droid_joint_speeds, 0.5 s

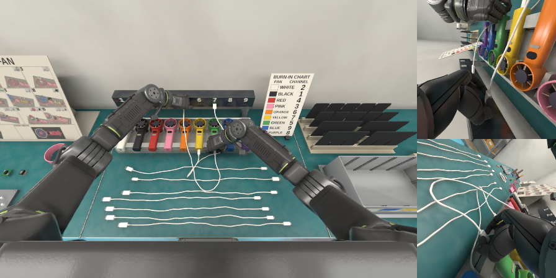R joints 33 18 -49 75 66 -64 -73, 491 -26 46, 18 1 -98, -16 99 -2, 2, tips 18 28 91, 16 48 91, 5 37 53, -8 36 46, -19 35 42. L joints 51 22 -50 56 84 -45 -105, 677 111 143, 65 -5 -75, 12 99 4, 5, tips 17 -26 90, 15 -51 92, 6 -38 53, -8 -36 47, -18 -36 43. Torso joints 817. Base. Head 0 56. Camera 119 1 696, 56 0 -83, 0 -100 0

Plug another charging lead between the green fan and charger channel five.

[0.00, 0.00, 0.00, 0.02, -0.01, 0.01, 0.03, 1.00, 0.003, 0.000, 0.001, 0.000, -0.002, 0.002, 0.000, 0.000, 0.000, 0.000, 0.000, 0.000, 0.000, 0.000, 0.000, -0.03, 0.04, -0.01, 0.08, -0.02, 0.01, 0.05, 0.83, 0.001, 0.026, 0.008, -0.004, -0.025, 0.006, 0.000, 0.000, 0.003, 0.000, 0.001, 0.003, -0.001, 0.002, 0.002, 0.000, 0.000, 0.000, 0.000, 0.00, 0.00]
